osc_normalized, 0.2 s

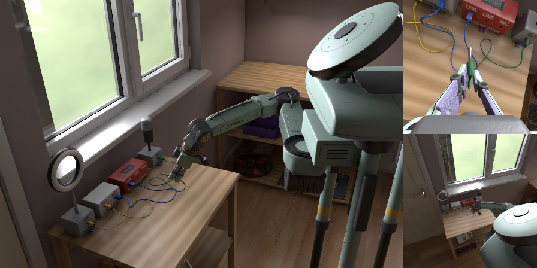R 657 -216 862, 43 -19 -88, -9 -98 17, 12. Base. Camera 456 956 1664, 7 -88 -47, -100 -6 -3

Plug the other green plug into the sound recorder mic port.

[0.146, -0.222, -0.051, 0.154, 0.144, -0.193, 0.99, 0.000, 0.000, 0.000]
